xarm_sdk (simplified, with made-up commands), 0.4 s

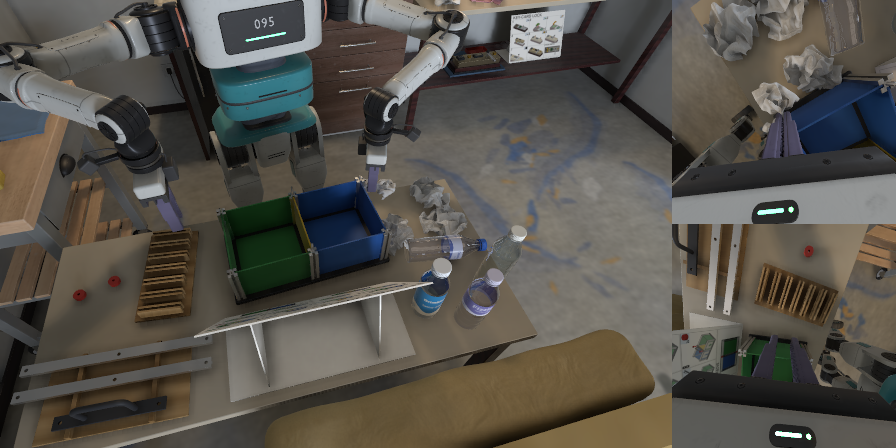R 444 -328 988, 0 0 -100, -99 10 0, 24. L 437 166 878, 0 1 -100, 87 -49 0, 2. Base. Camera 1044 -224 1616, -56 26 -79, 41 91 1
right.set_servo_cartesian([443.7, -328.2, 988.1, 179.9, -0.2, -95.9])
right.set_gripper_position(159)
left.set_servo_cartesian([436.5, 166.4, 877.5, -179.7, -0.2, 60.4])
left.set_gripper_position(15)
base.move(0.0, 0.0, 0.0)

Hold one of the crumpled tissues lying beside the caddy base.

right.set_servo_cartesian([443.4, -328.3, 988.1, 179.9, -0.2, -95.9])
left.set_servo_cartesian([437.5, 164.6, 889.6, -179.9, -0.1, 60.5])
left.set_gripper_position(0)
base.move(0.2, 0.1, 0.0)
